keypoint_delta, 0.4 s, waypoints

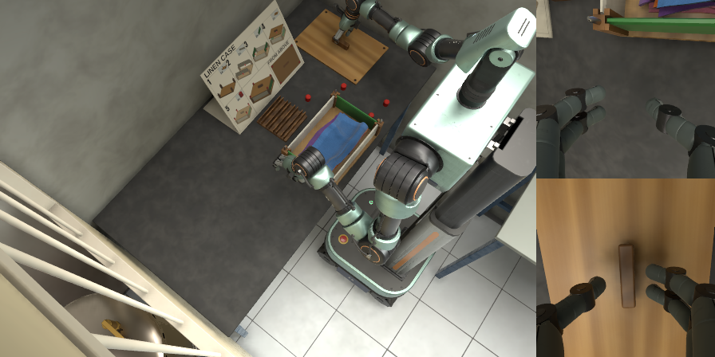R 264 1503 1234, -13 99 11, 64 0 77, 40, tips 0 -29 145, 12 28 147, -12 28 147. L 29 1411 598, -26 92 28, 74 38 -56, 40, tips 0 29 145, 12 -28 147, -12 -28 147. Base. Camera 2368, -2 93 38, 100 2 0

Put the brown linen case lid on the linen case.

R502536499501499505495499498t500500500i500500500m500500500 L500500500503502497496499503t500500500i500500500m500499500 B500500500
